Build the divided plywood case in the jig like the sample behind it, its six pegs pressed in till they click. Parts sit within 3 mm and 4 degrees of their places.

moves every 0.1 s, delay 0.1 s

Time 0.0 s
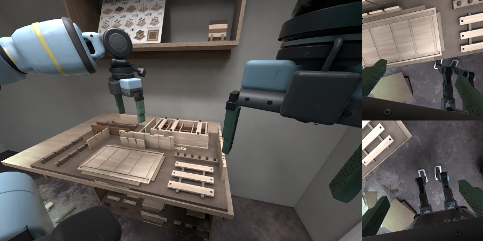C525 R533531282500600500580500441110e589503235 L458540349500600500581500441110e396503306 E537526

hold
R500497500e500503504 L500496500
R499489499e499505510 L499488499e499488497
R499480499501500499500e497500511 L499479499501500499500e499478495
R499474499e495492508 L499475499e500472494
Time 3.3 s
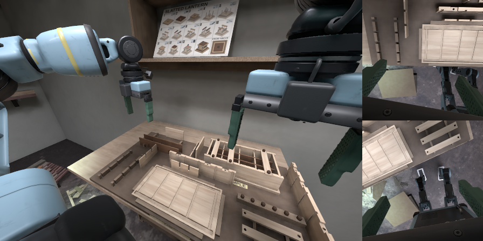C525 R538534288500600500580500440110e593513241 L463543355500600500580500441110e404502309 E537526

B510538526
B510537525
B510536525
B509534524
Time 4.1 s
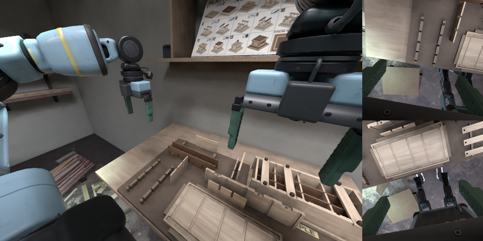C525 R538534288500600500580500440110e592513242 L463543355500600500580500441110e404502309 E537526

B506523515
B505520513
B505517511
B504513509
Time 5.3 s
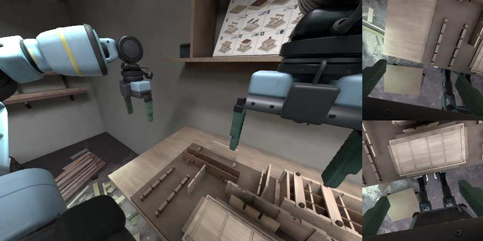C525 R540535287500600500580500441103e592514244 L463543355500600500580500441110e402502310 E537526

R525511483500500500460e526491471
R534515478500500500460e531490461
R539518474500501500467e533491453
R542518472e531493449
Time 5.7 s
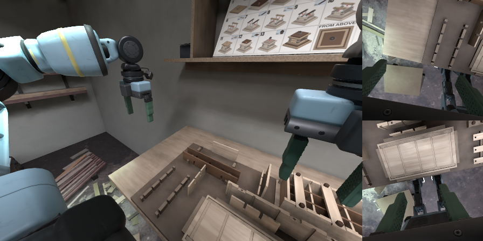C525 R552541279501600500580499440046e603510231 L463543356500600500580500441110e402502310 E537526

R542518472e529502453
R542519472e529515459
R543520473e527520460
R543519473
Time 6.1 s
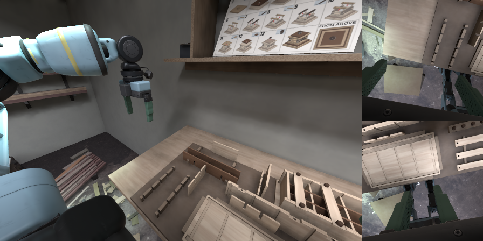C525 R571549267500600500580500440034e617512211 L463543355500600500580500441110e402502310 E537526

R542519472
R542519472
R542519472500501500500e513523456
R543519472e509521454
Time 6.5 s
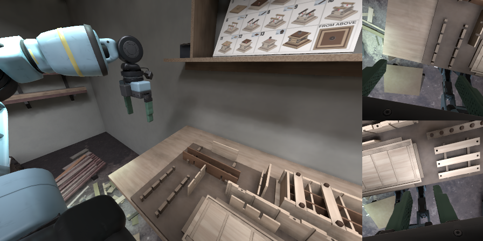C525 R590558255500600500580500440034e626522193 L463543356500600500580500441110e402502310 E537526

R543519472
R542519473
R540519474
R535516477
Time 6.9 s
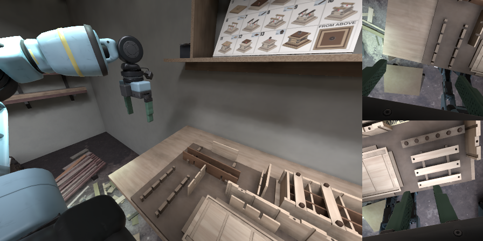C525 R608567243500600500580500439034e629532174 L463543356500600500580500441110e402502310 E537526

R529513481
R521509486
R513506492
R506503496
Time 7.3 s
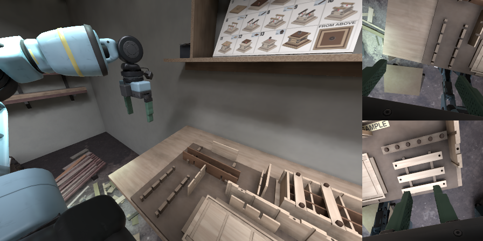C525 R620572235500600500580500439034e628539162 L463543356500600500580500441110e402502310 E537526

hold
hold
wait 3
R500500501
hold
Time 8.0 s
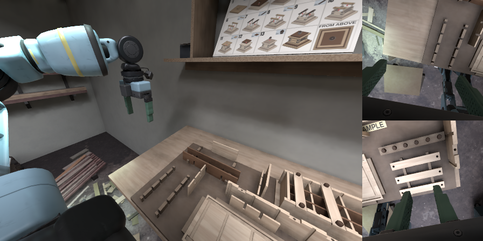C525 R621572235500600500580500439034e628540161 L463543356500600500580500441110e402502310 E537526

R500500501
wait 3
L499500500
L497500500500499500500
L493501501
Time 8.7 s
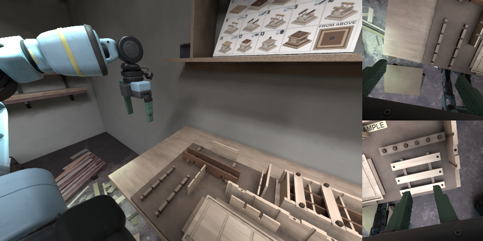C525 R621572235500600500579500439034e628539161 L463543356500600500580500441110e402502310 E537526

L490502501500498499500
L487503501500497499500e489506495
L484503500499497499500e488506494
L482504500499497498500e486509494
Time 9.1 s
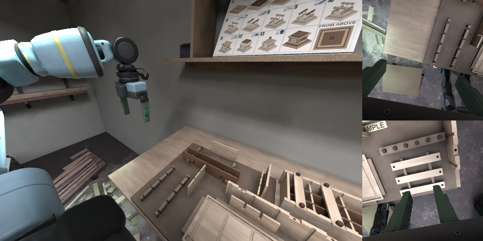C525 R621572235500600500580500439034e628539161 L460544356501600500582499443110e399504308 E537526

L480506500499496498500e484512494
L479509499499496498500e483515494
Re499496499 L480511498499496497500e482517494
L481513498498496497500e483519495
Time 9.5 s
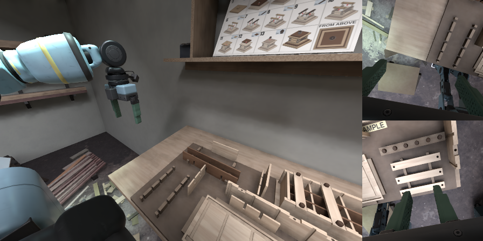C525 R620572235500600500579500439034e628539161 L450546356504600499585496448110e392509306 E537526

L482515497497497497500e484521497
L484517496497498497500e485524498
L488518496497499497500
L492521496496500497500
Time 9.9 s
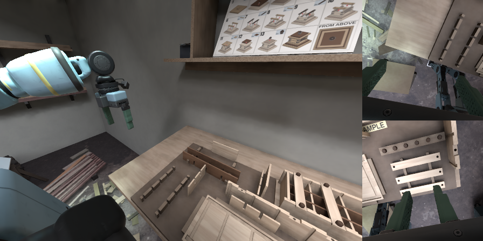C525 R621572235500600500580500439034e628538161 L442553354510599496587489453110e384519304 E537526

L496522495496501496500e491530503
L501522495497502496500e494531505
L506522494497503497500e498530508
L511521494497505498500e501528510
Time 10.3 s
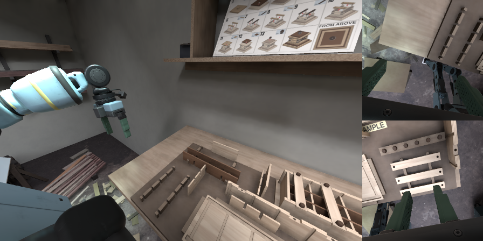C525 R620572235500600500580500439034e628538161 L440562352516598490586482452110e380532305 E537526

L515519494497506498500e505527513
L519518494498507498500e507527515
L522515494499508498500
L525512494500509499500
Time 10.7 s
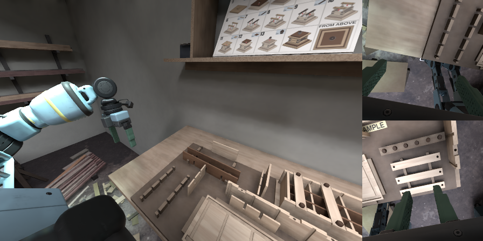C525 R621572235500600500579500439034e628539161 L446571350518597485581477446110e382544310 E537526

L526509494500510500500e517519520
R500500500 L527506494501510501500e517511518
L527503494503510501500e520507518
L527502494504510501500e520507517
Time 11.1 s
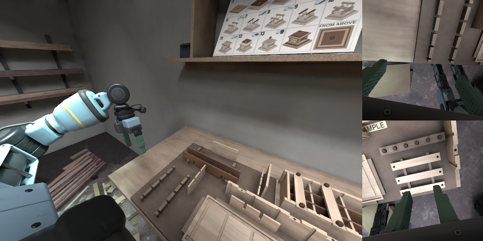C525 R620572235500600500579500439034e628538161 L457576347516597483572477435110e389552318 E537526

L526500493504510502500e521503517
L524498494504510503500e521500516
L522497494505509503500e520498514
L519496495505508502500e519495512
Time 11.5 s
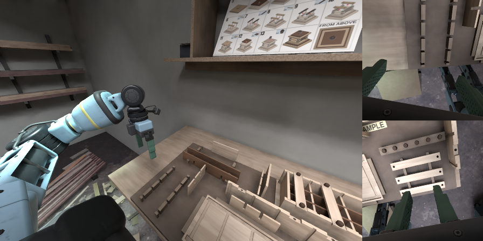C525 R620572235500600500579499439034e628538161 L469576345510599486562483423110e398553326 E537526

L517496495505508503500e517494511
L515495495505507503500e517494510
L513495496505506502500e513493507
L511496497504505502500e512493506
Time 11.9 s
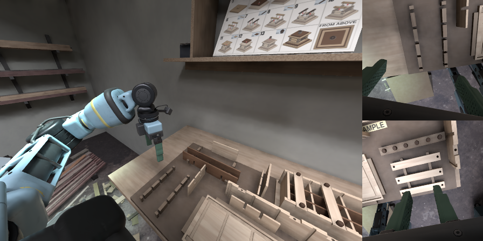C525 R620572235500600500579500439034e628538161 L476574343504600493553492415110e406551331 E537526

L509496497503504502500e510493505
L507497498503503502500e508495504
L505497499503502501500e507497503
L503498499e505499502
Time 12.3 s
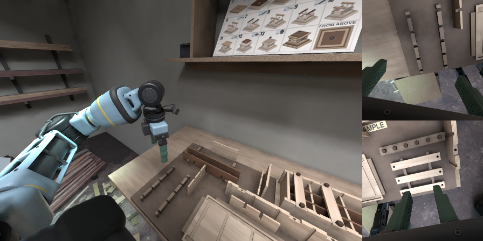C525 R620572235500600500579500439034e628538161 L481572342501600499547498412110e410548333 E537526

L501499499500501500500e500498500
hold
hold
hold
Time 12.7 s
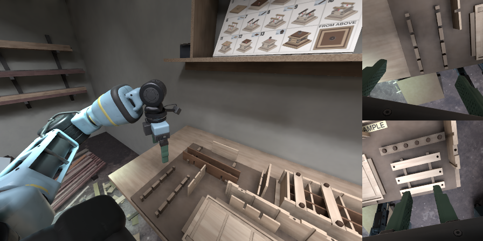C525 R620572235500600500580500439034e628538161 L481572341500600500546500411110e411548333 E537526

E490505
E465518
E432536
E403551
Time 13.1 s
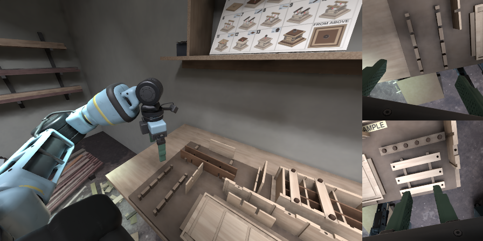C527 R620572240500600500582500443034e631538167 L476572340500600500550500413110e407547329 E534527

E389558
E395555
E420542
hold
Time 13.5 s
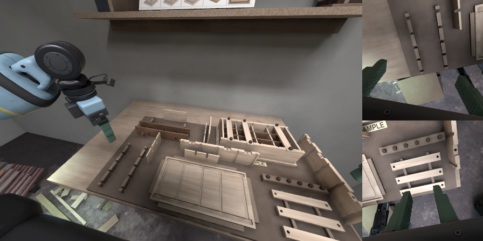C540 R604567291500600500599500483034e645533229 L431567321500600500582500443110e373542281 E509540

hold
hold
hold
hold
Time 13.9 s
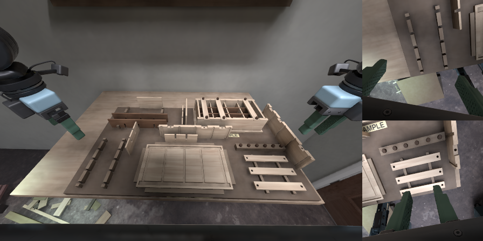C545 R593565307500600500600500499034e643532252 L418565309500600500590500456110e366541261 E500545

hold
hold
R501501502500504500500 L505501502500501500460
R503503504500510500500 L510503503500503500460e504497507
R505505507500518501500 L518505506500506501460e507493512
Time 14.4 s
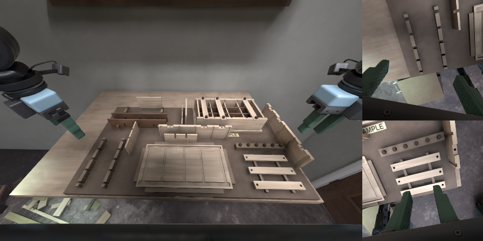C545 R593565308500600500600500495034e643532253 L419566310500600500590500456096e367541262 E500545

R507507510500525501500 L527507508500509501460e511489517
R509509513500532500500 L536509511500512500460e517493525
R511511515499538500500 L542511513500514500468e523498531
R511513517499542500500 L545513514500515500500
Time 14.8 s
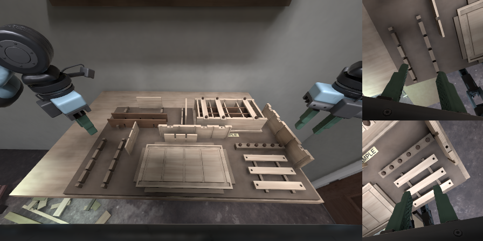C545 R596569313500600500589500454034e643532253 L432569314500600500582500442038e372537269 E500545

R511511518500542500500 L547511515500515499500
R512513516500542500500 L547513514500515500500
R512511516501543500500 L547513515500515500500
R512512517500543500500 L547513515500516500500e537503528
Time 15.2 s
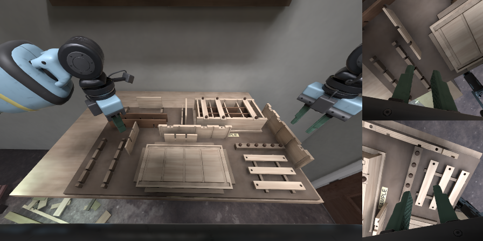C545 R602574320500600500544500410034e642534256 L453575321499600500566500425028e385539285 E500545

R511512517500542500500e497500506 L546512515501516500500e538501525
R511512517500542500500e497499506 L546512514501515499500e539503522
R511511516500543500500e497500506 L547511514500515499500e541504520
R511512516500543500500e497502507 L547513515500515500500e544504518
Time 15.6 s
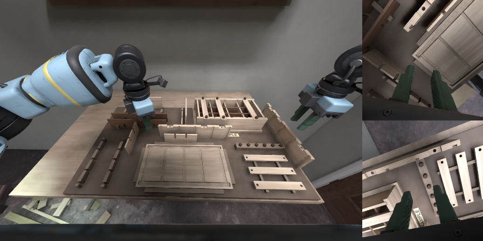C545 R607579327500600500480500402034e641534258 L473580327500600500547500412028e402540296 E500545

R512512517500542500500e496502508 L547513515501515500500e545504515
R512512517500542500500e496502508 L547512515501516500500e545503512
R511512517500542500500e496502509 L546512515500516500500e546503509
R511512517500542500500e495502509 L545512514500515500500
